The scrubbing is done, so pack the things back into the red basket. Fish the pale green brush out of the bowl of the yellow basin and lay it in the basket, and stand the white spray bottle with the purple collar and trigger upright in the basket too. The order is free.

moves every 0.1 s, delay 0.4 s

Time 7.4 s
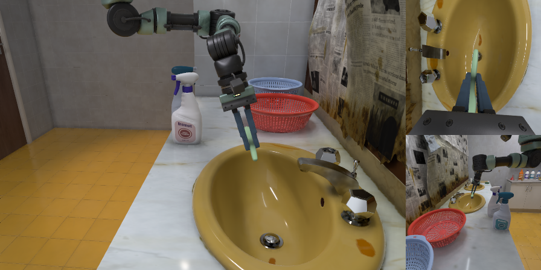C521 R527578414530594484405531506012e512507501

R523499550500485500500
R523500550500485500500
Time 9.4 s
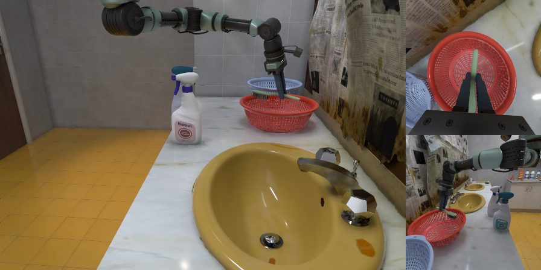C521 R572573517530594514443530424012e487505544

R502523500499500498500e498516501
R502533501498500497500e497523501
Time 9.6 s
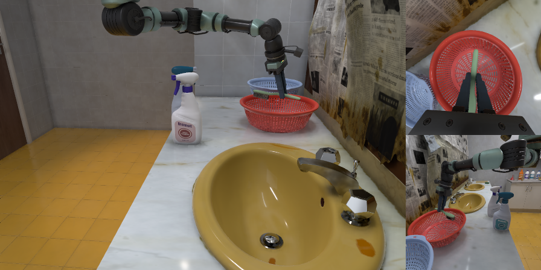C521 R573573519530594514443530424012e487505544

R502538501497500496500
R502537500498500496500
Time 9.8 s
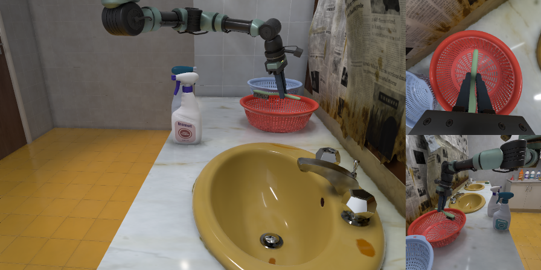C521 R573573519530594515443530424012e487505544

R501531500499500498500
R501522500499500499500
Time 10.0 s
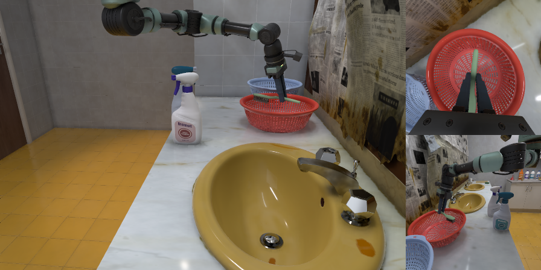C521 R574578519531594514443530424012e487508544

R500514500
R500506500
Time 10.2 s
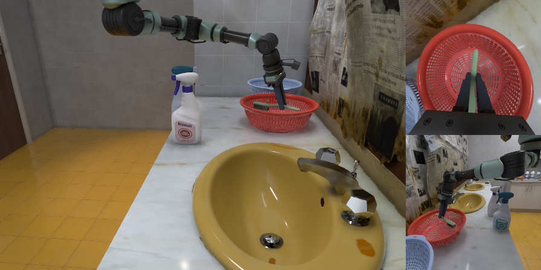C521 R574586519534593512444530423012e486514544

hold
hold
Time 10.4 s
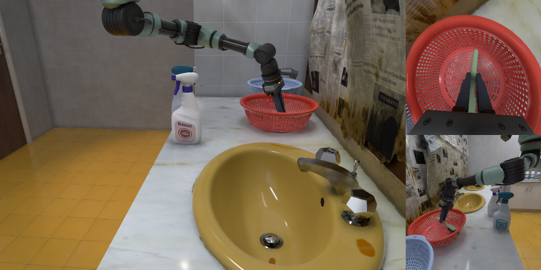C521 R574593519536593511444531423012e485518544

R500500499500500500522
hold
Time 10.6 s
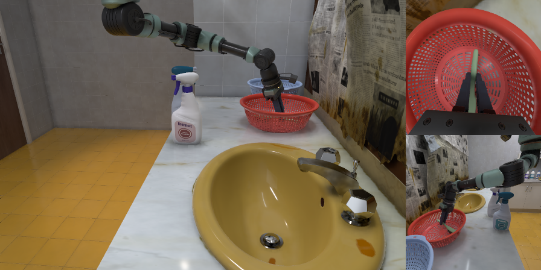C521 R574596519536593511445530422012e485519543

hold
hold
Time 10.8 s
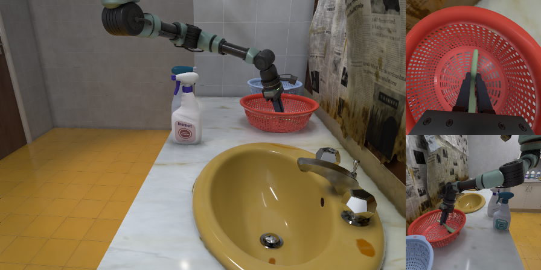C521 R574597519536593511445530423012e485520543

hold
hold
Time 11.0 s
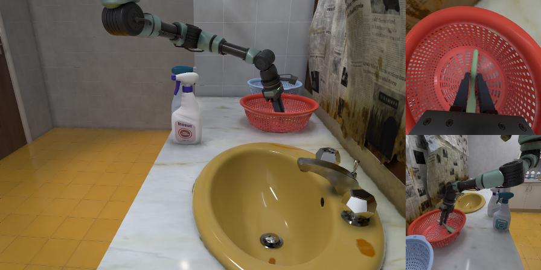C521 R574597519536593511445531423024e485520543

R500499500
R500496500e500497500
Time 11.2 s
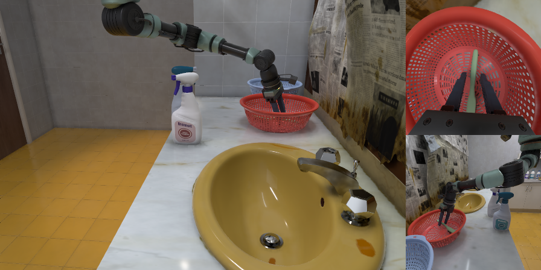C521 R574597519536593511445530423034e485520543

R500491500e500492500
R499487501e500487500
R499483500e500483500
R500480500e500480500
